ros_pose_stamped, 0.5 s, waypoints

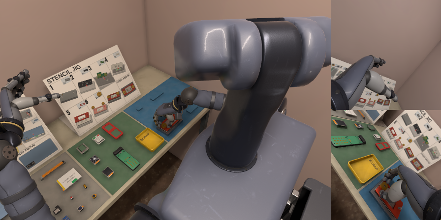R 448 -303 45, 0 0 -100, 92 38 0, 28, tips 15 27 124, 23 70 125, 7 69 124, -10 40 65, -21 39 59. L 587 75 441, 18 -98 -9, -95 -15 -29, 96, tips 15 12 123, 21 -106 124, 4 -106 125, -13 -107 122, -28 -104 102. Base. Camera -1 225 824, 46 -55 -70, -77 -64 0
right_pose: {position: {x: 0.4476, y: -0.3032, z: 0.0447}, orientation: {x: 0.556, y: 0.831, z: -0.001, w: 0.002}}
right_gripper: {position: 0.0280}
right_thumb: {thumb_x: 0.0153, thumb_y: 0.0265, thumb_z: 0.1238}
right_index: {index_x: 0.0233, index_y: 0.0703, index_z: 0.1252}
right_middle: {middle_x: 0.0066, middle_y: 0.0688, middle_z: 0.1245}
right_ring: {ring_x: -0.0099, ring_y: 0.0401, ring_z: 0.0653}
right_little: {little_x: -0.0211, little_y: 0.0391, little_z: 0.0585}
left_pose: {position: {x: 0.5865, y: 0.0751, z: 0.4406}, orientation: {x: 0.492, y: -0.549, z: 0.576, w: 0.352}}
left_gripper: {position: 0.0960}
left_thumb: {thumb_x: 0.0150, thumb_y: 0.0120, thumb_z: 0.1231}
left_index: {index_x: 0.0211, index_y: -0.1057, index_z: 0.1242}
left_middle: {middle_x: 0.0040, middle_y: -0.1062, middle_z: 0.1253}
left_ring: {ring_x: -0.0126, ring_y: -0.1069, ring_z: 0.1215}
left_little: {little_x: -0.0281, little_y: -0.1044, little_z: 0.1022}
base: {forward: 0.0000, left: 0.0000, turn_left: 0.000}

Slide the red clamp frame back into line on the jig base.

right_pose: {position: {x: 0.4463, y: -0.3031, z: 0.0435}, orientation: {x: 0.556, y: 0.831, z: -0.001, w: 0.002}}
right_gripper: {position: 0.0208}
right_thumb: {thumb_x: 0.0151, thumb_y: 0.0292, thumb_z: 0.1246}
right_index: {index_x: 0.0234, index_y: 0.0654, index_z: 0.1251}
right_middle: {middle_x: 0.0066, middle_y: 0.0646, middle_z: 0.1254}
right_ring: {ring_x: -0.0099, ring_y: 0.0409, ring_z: 0.0659}
right_little: {little_x: -0.0206, little_y: 0.0391, little_z: 0.0594}
